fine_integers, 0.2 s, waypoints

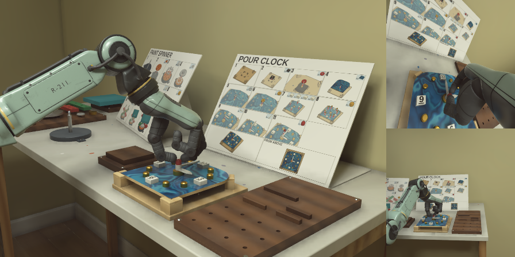R 616 108 881, 0 0 -100, 98 -20 0, 0, tips 22 42 129, 25 68 131, 8 54 77, -14 51 68. Camera 397 -686 1164, 29 93 -24, 95 -30 0
61582,10798,88128,-24368,-19822,-101,0,2218,4179,12856,2460,6781,13061,823,5352,7705,-1383,5149,6811

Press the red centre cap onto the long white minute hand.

61475,10824,87121,-24346,-19804,-5,0,2328,5172,12465,2577,5766,12576,822,5443,7583,-1391,5155,6779
